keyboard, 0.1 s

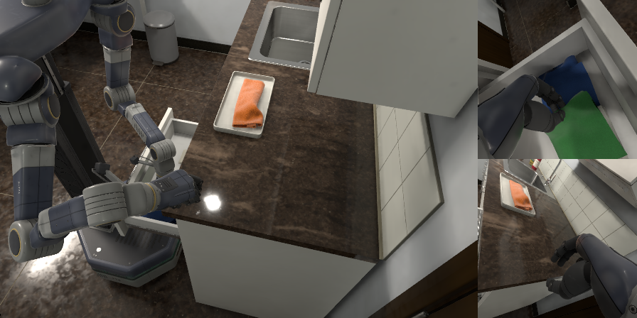R -106 685 419, 19 97 18, 71 -26 65, 30, tips 15 25 124, 24 69 125, 6 69 125, -10 40 66, -21 39 59. L -242 1091 666, 2 95 32, 6 -32 94, 0, tips 16 -42 123, 23 -57 125, 6 -56 124, -10 -43 56, -22 -42 51. Base. Camera 1761, 3 79 62, 100 -3 0

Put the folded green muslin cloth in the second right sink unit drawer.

L> f1
